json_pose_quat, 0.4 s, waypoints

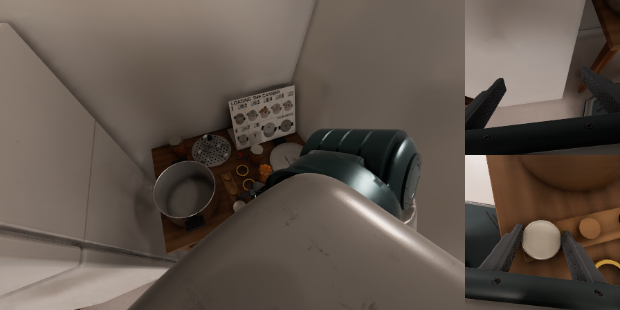R 267 -261 794, 39 40 -83, 71 -70 0, 66. L 314 374 920, 61 -27 -74, -40 -92 0, 128. Base. Head -44 56. Camera 101 -50 1635, 40 -39 -83, -70 -71 0
{"right": {"position": [0.267, -0.261, 0.794], "rotation": [0.113, -0.881, -0.371, -0.270], "gripper": 0.066}, "left": {"position": [0.314, 0.374, 0.920], "rotation": [0.072, 0.914, -0.192, 0.350], "gripper": 0.128}, "base": [0.000, 0.000, 0.000], "head": [-0.775, 0.974]}

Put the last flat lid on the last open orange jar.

{"right": {"position": [0.263, -0.281, 0.854], "rotation": [0.098, -0.901, -0.321, -0.276], "gripper": 0.063}, "left": {"position": [0.315, 0.374, 0.920]}, "base": [0.001, 0.000, 0.001]}
